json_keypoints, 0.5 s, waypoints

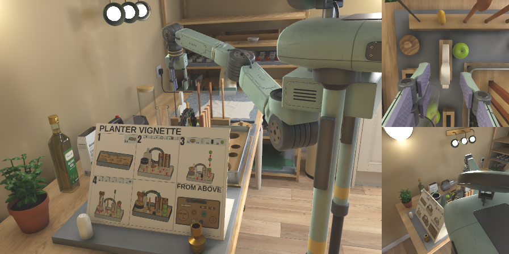R 851 -296 262, 6 -16 -99, -94 -33 -1, 40. Base. Camera -44 840 625, 56 -74 -37, -81 -58 -7
{"arm": {"points": [843.3, -276.8, 380.6, 879.1, -286.1, 262.6, 822.9, -305.9, 262.2]}, "base": [0.0, 0.0, 0.000]}

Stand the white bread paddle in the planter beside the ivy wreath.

{"arm": {"points": [843.5, -276.2, 328.5, 879.0, -286.1, 210.5, 823.0, -306.4, 210.4]}, "base": [-0.1, -0.2, 0.000]}
